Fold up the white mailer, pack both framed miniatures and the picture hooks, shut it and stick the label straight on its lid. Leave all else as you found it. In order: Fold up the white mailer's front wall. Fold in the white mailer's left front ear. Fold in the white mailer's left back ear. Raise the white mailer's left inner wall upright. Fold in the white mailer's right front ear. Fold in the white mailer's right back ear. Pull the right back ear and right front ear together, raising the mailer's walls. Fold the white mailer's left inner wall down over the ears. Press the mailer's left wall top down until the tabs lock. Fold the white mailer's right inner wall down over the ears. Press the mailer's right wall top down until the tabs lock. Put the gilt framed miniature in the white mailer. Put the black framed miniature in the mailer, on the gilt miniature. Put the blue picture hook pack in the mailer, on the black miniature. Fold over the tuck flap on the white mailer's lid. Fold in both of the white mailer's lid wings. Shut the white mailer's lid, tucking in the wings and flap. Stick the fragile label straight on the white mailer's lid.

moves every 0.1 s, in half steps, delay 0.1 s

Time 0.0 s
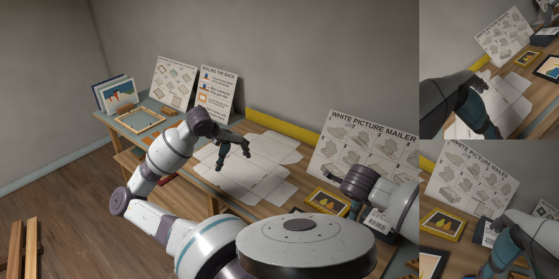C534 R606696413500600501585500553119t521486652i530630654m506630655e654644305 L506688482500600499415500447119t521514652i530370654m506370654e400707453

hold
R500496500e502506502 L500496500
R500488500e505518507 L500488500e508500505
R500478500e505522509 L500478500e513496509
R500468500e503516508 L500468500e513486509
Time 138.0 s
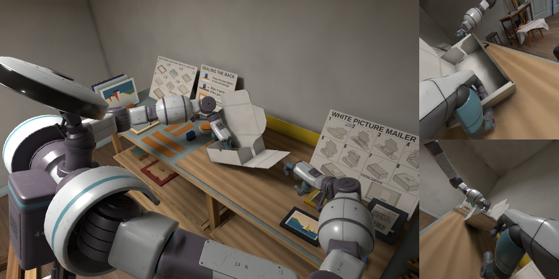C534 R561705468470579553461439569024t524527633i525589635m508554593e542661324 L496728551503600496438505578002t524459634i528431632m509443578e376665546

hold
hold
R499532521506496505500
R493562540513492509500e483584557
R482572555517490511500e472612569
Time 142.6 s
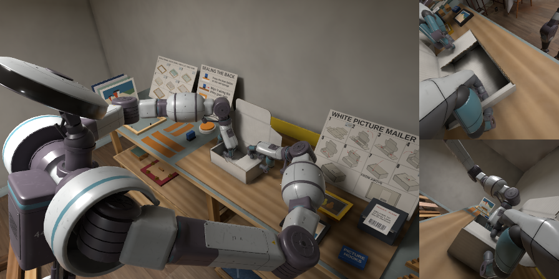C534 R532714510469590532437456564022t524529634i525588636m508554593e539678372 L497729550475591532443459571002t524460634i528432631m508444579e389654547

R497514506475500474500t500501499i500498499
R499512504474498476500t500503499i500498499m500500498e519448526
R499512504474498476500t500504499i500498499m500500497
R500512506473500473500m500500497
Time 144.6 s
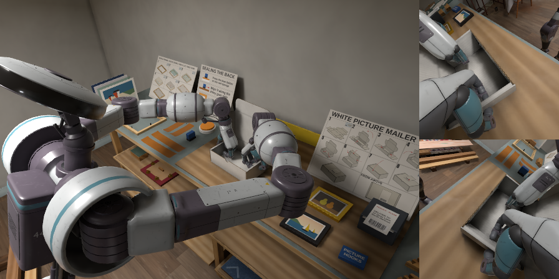C534 R534723509530591471437542565014t525532634i527580632m508555583e541651399 L497729550475591532443459571002t524460634i528431632m508444579e389654547

R508524500m500500497
R508526500t499508497i500495501m500501497
R508528500i500496501
R510528498
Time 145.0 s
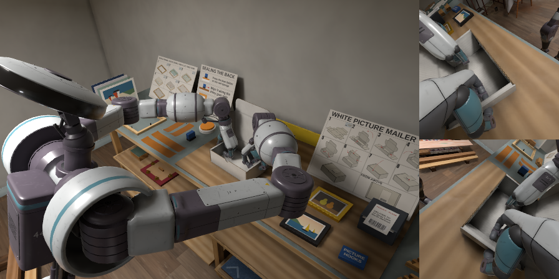C534 R534723509530591471437541565014t525532634i527579631m508556579e541651399 L497729550475591532443459571002t524460634i528431632m508444579e390654547

R510530498i500497502
R510532498t500507498
R510534498
hold
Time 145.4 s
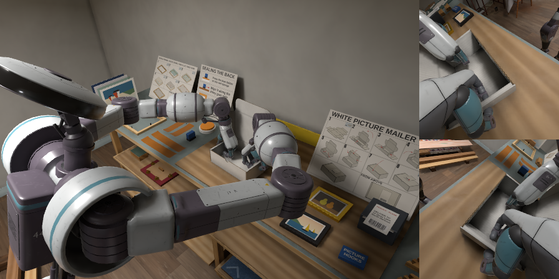C534 R534724509529591471437541566014t526532634i527578629m508556579e541652399 L497729550475591532443459571002t524460634i528431632m508444579e390654547

Rt499507497
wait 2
R511530497t499509496i500497504
R511532497t500516494i501491502m500500501
Rt500518493i501490501
Rt500518492i501489500
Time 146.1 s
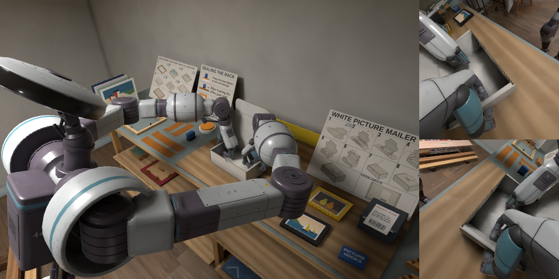C534 R534724509529591471437541566013t526533634i528576629m508556580e541652399 L497729550475591532443459571002t524460634i528431632m508444579e390654547

R511532497t500518492
Rt500518493
hold
Rt501517494i501492500
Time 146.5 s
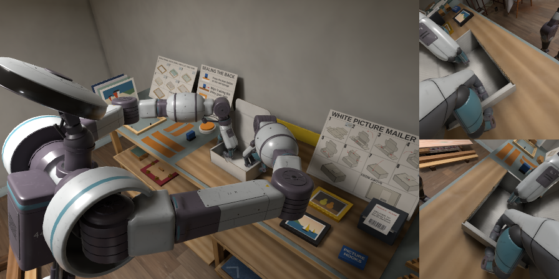C534 R535726508530591471437542565003t526538630i528569628m508556580e541653399 L497729550475591532443459571002t524460634i528431632m508444579e389654547

R502516504499498499500t501518494m500500499
Rt501518494i502491499
R502518504t501519493i502490498 Lt502482492i502509496
Ri501490496 Lt501494498i501503499
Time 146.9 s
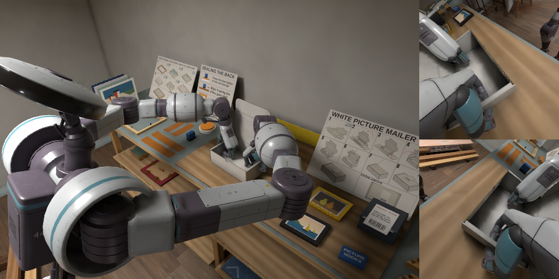C534 R536726508530591471437542565003t526539632i530569630m508556579e541652399 L497729550475591532443459571002t524460634i528431632m508444579e389654547

Ri500490496 Lt500501500i499500500
L500518500i500499500
Li500498501
Lt500500499i499497501
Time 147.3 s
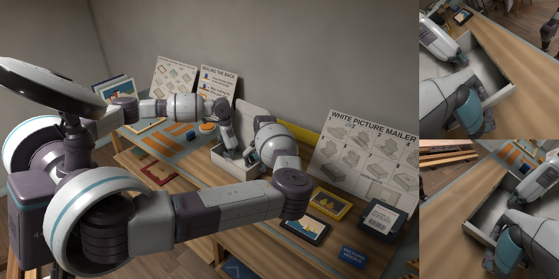C534 R535726508530591471437542565003t526539632i528568630m508556579e541652399 L497729550475591532443459571004t524463635i528433630m508444579e390654547

Lt500502499i499494501
Lt500505499i498487503m500501504
Lt501507499i497481505m500500507
Lt500504500i496478507m500500507
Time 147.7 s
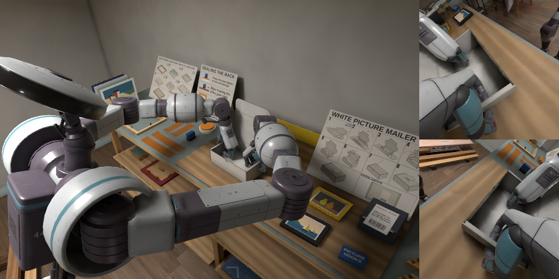C534 R535726508530591471437542565003t526539632i528568630m508556579e541652399 L497729550475591532443459571011t524468633i528429629m508445582e389654547

Lt500499500i496477507m500503507
Li496478507m500502507
L504518501500500503500i496479506m500501507
L506500503493502496500i497481506m500499506
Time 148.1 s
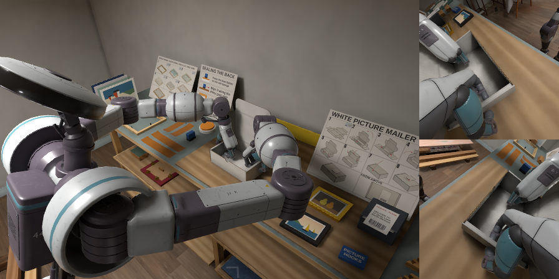C534 R535726508530591471437542565003t526539632i528568630m508556579e541652399 L497728550475592532443460572015t524467633i526418634m508447592e389654547

L506480503484502491500i497482505m500498504
L506462505478502485500i498491503m500499500
L506448505477504481500i501506499
R501518501 L504442504475502480500i502513497m500500498e472496507
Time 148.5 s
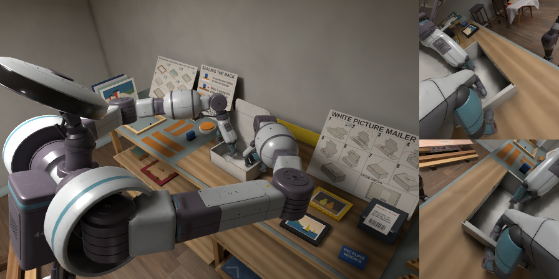C534 R535726508530591471437542565002t526539632i528568630m508556579e541652399 L498720549486597519441477577023t524467633i523403639m508446594e384655548

L503438503472500480500i502513497e472496507
L504434501468500479500e472502504
L501436496468500479500e470508503
L495440479471492479500e453512503
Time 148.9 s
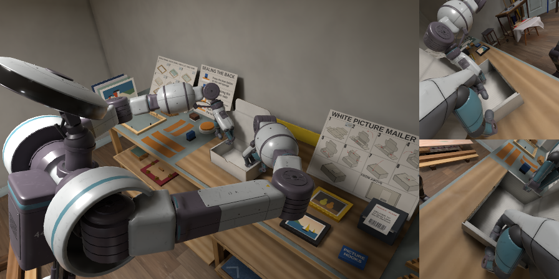C534 R535726508530591471437542565002t526539632i528568630m508556579e542652399 L499706548501600499440502580016t524467633i525415636m508445593e378655549

L491446456474484478500e435516503
L485450440474480478500e421518501
L483456436477480481500
L490474458484486488500
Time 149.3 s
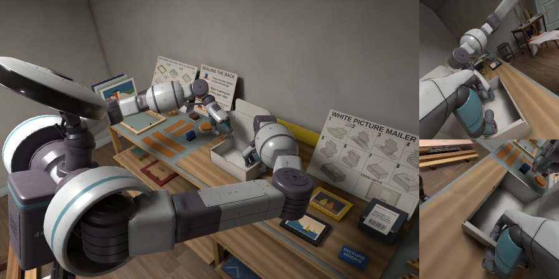C534 R535726508530591471437542565002t526539632i528568630m508556579e541652399 L497694536517597483432524569016t524467633i525416636m508446593e363657550

L498494485
L503504500
hold
hold
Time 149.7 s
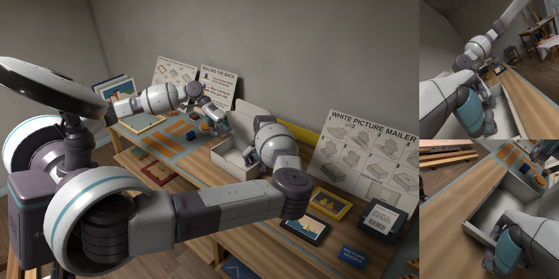C534 R535726508530591471437542565002t526539632i528568630m508556579e541652399 L497693533519596481431527567016t524467633i525416636m508446593e361658550

hold
hold
L500502503
L500502503500500500500
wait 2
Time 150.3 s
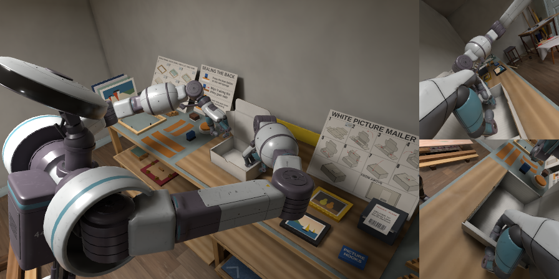C534 R535726508530591471437542565002t526539632i528568630m508556579e541652399 L496693533520596481431527567016t524467633i525416636m508446593e360658550

Lt502483502i504507503m499507497
hold
Lt502481499i504508502m499507496
Lt502481498i503508502
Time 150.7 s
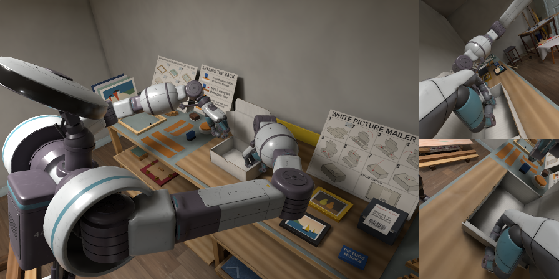C534 R535726508530591471437542565002t526539632i528568630m508556579e541652399 L496693533520596481431527567000t526450635i530423639m507453590e360658550

Lt502482497i502508501m500502498
Lt502484498i500508501
Lt502486499i499508501
Lt501488499i499508501
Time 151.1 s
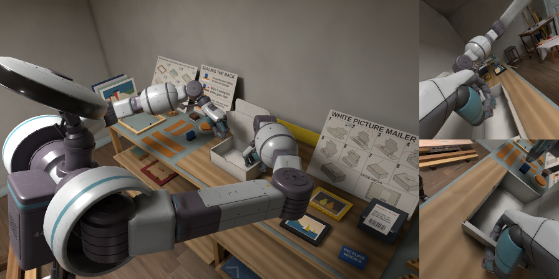C534 R535726508530591471437542565002t526539632i528568630m508556579e541652399 L496693533520596481431527567000t526437637i531424644m507454588e360658550

Lt501490499i499508501
Lt501491499i499509500
Lt501492499i499510499
Lt501492498i499512497
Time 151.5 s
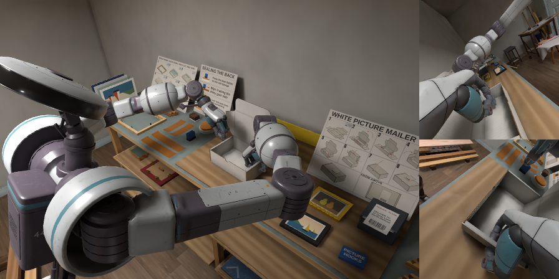C534 R535726508530591471437542565002t526539632i528568630m508556579e541652399 L496693533520596481431527567000t526437643i531424649m507453588e360658550

L506506497500500497500t501492498i499513496
L524514468497498486500t501493498i499514495
L545524436492496473500t501494499
L556530418490496466500t500496500i499515494e499560480
L559530418490496466500t500497501e505562477
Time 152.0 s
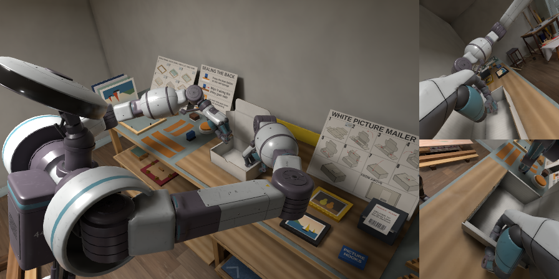C534 R535726508530591471437542565002t526539632i528568630m508556579e541652399 L503695524532592478434538565000t526436645i531424650m508454588e360666547

L558532423490496469500t500497501e513566474
L556536427489498474500i499516493e523570469
L557542433488498481500e531566466
L555542440489500485500i500516493e537560466
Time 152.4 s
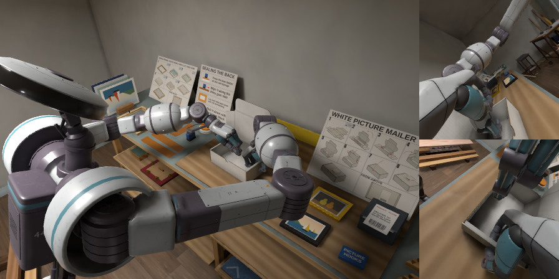C534 R535726508530591471437542565002t526539632i528568630m508556579e541652399 L515701507549583473442555560000t525436646i530423651m508454588e365680541

L549540450491500489500
L538536462
L522520479497498497500
L508508494i498516493
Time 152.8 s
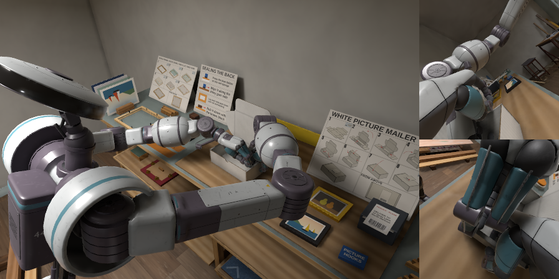C534 R535726508530591471437542565002t526539632i528568630m508556579e541652399 L524708497554578469445561557000t526436647i532423651m508454588e371687536

L501504501
hold
Rt501518493i501492498m500500499
Rt500514495i500496500
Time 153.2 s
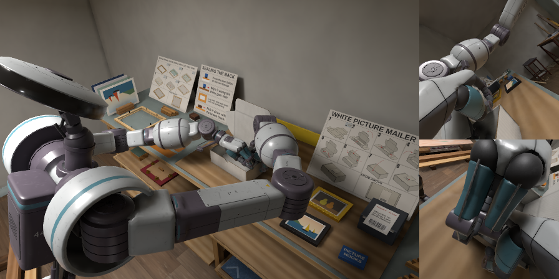C534 R535726508530591471437542565002t526539632i528568630m508556579e541652399 L524708497555578469445562556000t525437647i531424651m508454588e371688536

Rt500510497i500499502
Rt500508498i500501502
Rt499506499i499502503
Rt499505499i499502502
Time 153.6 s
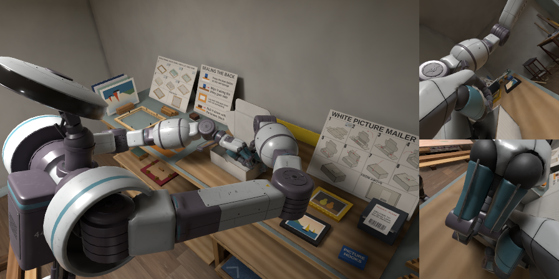C534 R536727508530591471437542565003t525539632i528570631m508556578e541653399 L524708497555578469445562556000t525437647i531424651m508454588e371688536

Rt499504499i499502502
Rt500503499i500503501
Rt500502500i499503502m500500501 L497508503
L495514506
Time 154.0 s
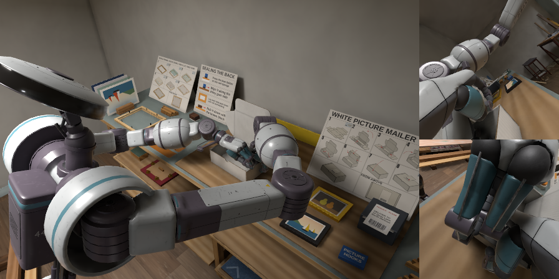C534 R536727508531591471437542565004t525539633i528571632m508556578e541653399 L524708497555578469445562556000t525437647i531424651m508454588e371688536

Rm500500502 L496520507
Rt500504499i500500501 L499522504
Rm500499502 L501526501
Ri500500501 L503532500i499516493
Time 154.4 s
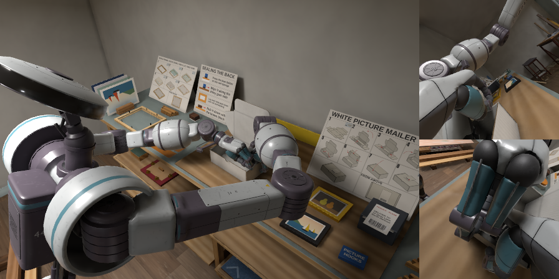C534 R536727508531591471437542565003t525539633i527571633m508556580e541653399 L523710497555577469445562556000t525434645i531422651m508454588e370689535

Rm500499502 L504538498t500501501i499516494
Rt500504499 L504542498t501503502i499516494
Lt501506504
Lt502507504i498516494
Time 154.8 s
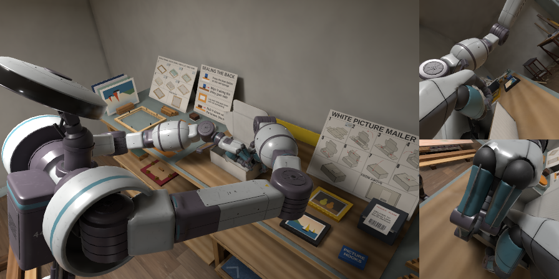C534 R536727508531591471437542565003t524539633i527571633m508555582e541653399 L523711498556577468446562556000t525430643i532420651m507454588e370690534

Lt503508505i498516494
Lt505509505
Lt506510505
Lt507511505
Rt500503499 L507534495t503531509i496494499m501492505
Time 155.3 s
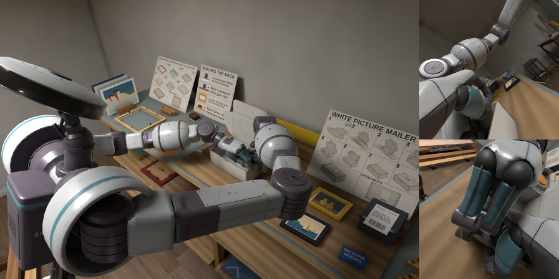C534 R535727508530591471437542565003t524539633i527570633m508555582e541653399 L523711498556577468446563556000t525430643i531420651m507454588e370691534

Rt500501500 L506520497t497552504i491482493e503496503
Rt500499500 L503504500t497550496i493486488e500488508
Ri500501500 L497490506t499542492i498495487e496484510
Ri500502500 L491478513t500519491i501505491e492482512
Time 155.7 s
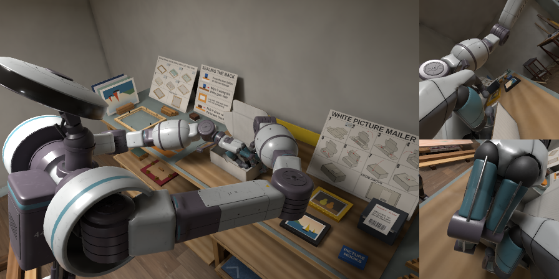C534 R535727509530591471437542565004t524537634i528569632m508555582e541653399 L523711498554578468445562556027t523473639i524406639m508446593e370689536

R503504500t500499500i499504501 L479452529503502503500t501498494i502509496
R501502499t500497499i499506501 L462450544505502507500t500497499i500503499
R503498500t500494499i498513502m500500503 L452452559505502513500t500496500i500503500
R501496501t500495500i498516503m500499507 L446454567508502518500t500497500i500503500e466434534
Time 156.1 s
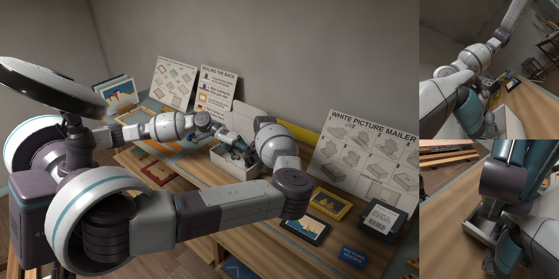C534 R536727508531591470437543565010t524534633i527574632m508555583e541653399 L516701506551581470443557558022t524472633i525413635m508446593e364680541

Rt500499500i498515503m500500508 L443454570509502519500t500497500e467428533
Ri498511502m500500509 L442456572509502519500t500497500e469434528
Rt500501500m500500504 L439464572509502519500t500498499i500504499m500500499e468442523
L438472573509502519500t500501500i500501500m500500501e467448518
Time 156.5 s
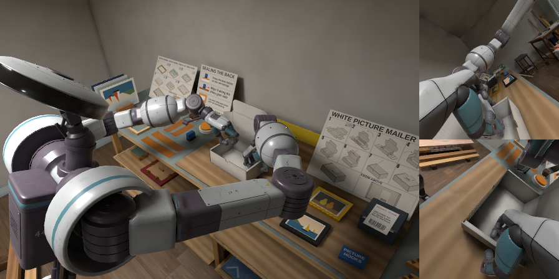C534 R536726508531591471437542565017t524533633i525587635m508554593e541652399 L503692521539589476437545563016t524468633i526417635m508446593e357666547

Ri499503502 L434480575509500519500t500501500m500500501e462452514
L431490575508496518500t500499501e458458510
Ri499501502 L430496574508496518500i500499500e458464507
L431494572508496518500t500499500e461466504
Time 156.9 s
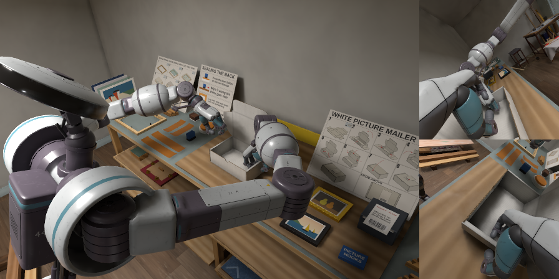C534 R536726508530591471437542565018t524532633i525587636m508554593e542652399 L488688537528594482431533564016t524467634i526417635m508446593e348657549

Ri500500501 L431496572508496518500e463466504
L431496572508496518500e465466503
Ri500499500 L431498572508496518500e469470501
L431496572509496517500e470472500
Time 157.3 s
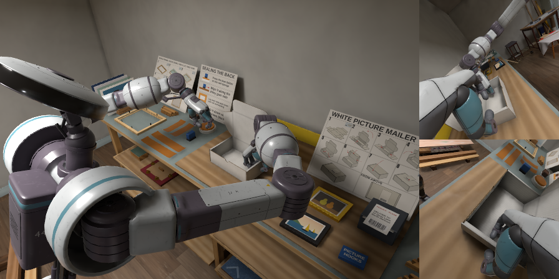C534 R536726509530591471437542565017t524532633i525586636m508554593e541652399 L473688552517598488426521563016t524467633i526416635m508446593e340651550

Ri500499500 L431496572509496517500e475472501
Ri500499500 L435498568509496517500
Ri500499500 L461498543505498513500
Ri500499500
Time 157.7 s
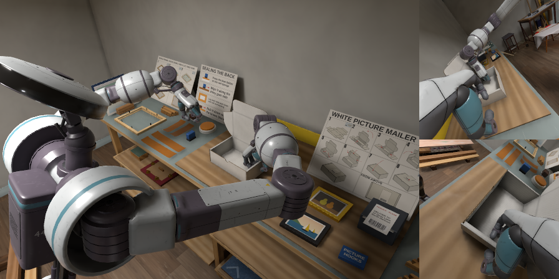C534 R536726509530591471437542565016t524533633i525585636m508554593e541652399 L460687566508599494423510562016t524467633i526416635m508446593e335646549

Ri500499500 L503502500
L501502499501500501500
R501502499500500500500i500498499
R500484500507498510500
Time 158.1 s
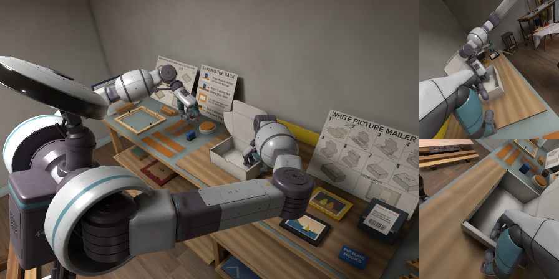C534 R536726509530591471437542565016t524533633i525584636m508554593e541652399 L460687566507600494422509563016t524467633i526416635m508446593e335646550

R499460504516498518500
R500438503522498523500e515496457
R501432499525498526500i500501500e518498451 L501500499
R507422493527500527500e516500444
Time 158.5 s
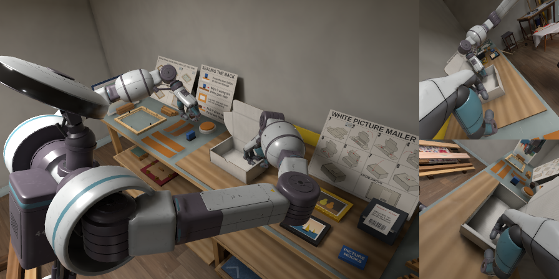C534 R535715510517597485431523568015t524533633i526583635m508554593e544652391 L460687566507600494422509563016t524467633i526416635m508446593e335646550

R515420481525502526500e516504438
R535432456519504520500e518498424
R552460428510504512500
R563474414505506507500
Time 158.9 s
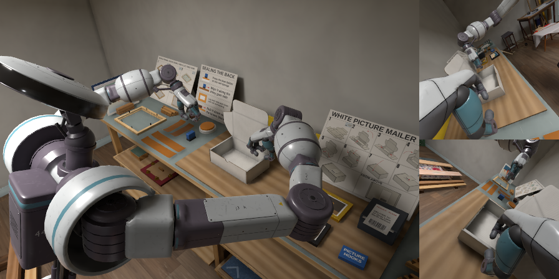C534 R541702502503600498430504572016t524533633i526584635m508554593e548652375 L460687566507600494422509563016t524467633i526416635m508446593e335646550

R567478412503506506500
R570486415502506504500e508490420
R574494419e506488432
R579500426499502501500e502492445
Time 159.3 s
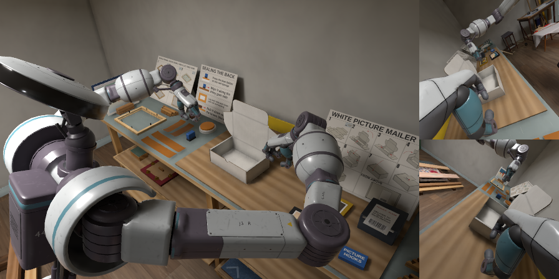C534 R556698484501600500433501574016t524533633i526584635m508554593e550650358 L460687566507600494422509563016t524467633i526416635m508446593e335646550

R583508430499502501500e500498456
R589514435e500498467
R591518440500500500500e499498477
R591520440e499500486
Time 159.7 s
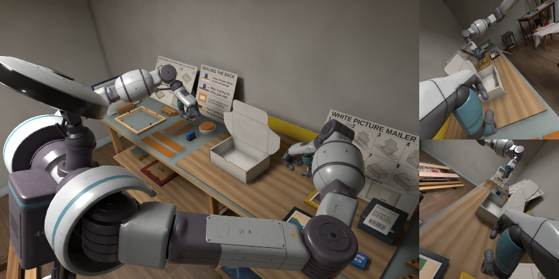C534 R574701470500600500434500575016t524533633i526584635m508554593e550650351 L460687566507600494422509563016t524467633i526416635m508446593e335646550

R591518440e501500493
R590520441e501498499
R583518446e503496503
R554508465
